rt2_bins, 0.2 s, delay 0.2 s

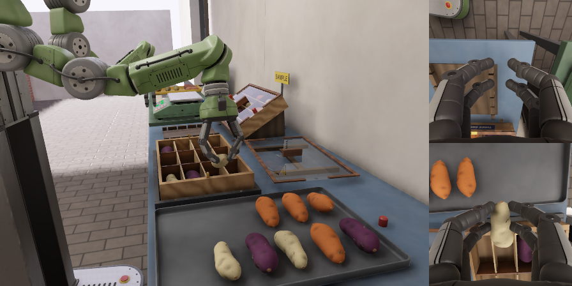R 552 -262 138, 4 -28 -96, -100 -7 -2, 16, tips 19 -14 145, 18 18 146, -18 21 146, -18 -22 147. L 276 540 142, 0 0 -100, -12 99 0, 19, tips 19 17 146, 18 -17 146, -18 -17 146, -18 16 147. Base. Camera 489 -951 398, 6 95 -31, 100 -8 -4

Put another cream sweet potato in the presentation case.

0 140 161 127 116 126 127 252 128 128 128 128 128 128 128 128 128 128 128 128 128 128 128 128 128 128 217 128 128 128 128 128 128 128 128 128 128 128 128 128 128 128
